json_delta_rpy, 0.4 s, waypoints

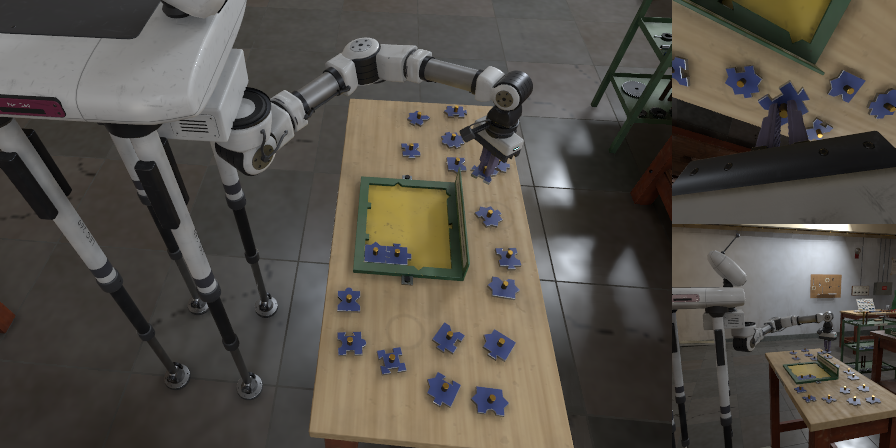R 797 94 99, 1 0 -100, -61 80 -1, 11. Base. Camera 510 -759 916, -6 62 -78, 100 9 0

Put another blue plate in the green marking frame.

{"arm": {"position": {"x": -119.1, "y": -76.8, "z": 25.8}, "rotation": {"roll": 0.1, "pitch": 0.4, "yaw": -25.9}, "grip": 0.00}, "base": {"forward": 0.1, "left": 0.0, "turn_left": 0.0}}
